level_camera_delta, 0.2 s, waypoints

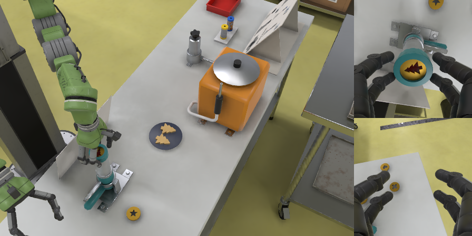R -336 912 343, 59 61 -52, -66 0 -75, 66, tips 18 -41 147, 18 41 147, -18 41 147, -18 -41 146. L -238 957 595, 1 100 0, -32 1 -95, 55, tips 19 36 147, 18 -36 147, -18 -36 147, -18 35 147. Base. Camera 1187, 0 80 61, 100 0 0

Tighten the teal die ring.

R500500500500500500501t500500500i500500500m500500500r500500500 L500500500499397499501t500500500i500500500m500500500r500501500 B500499500
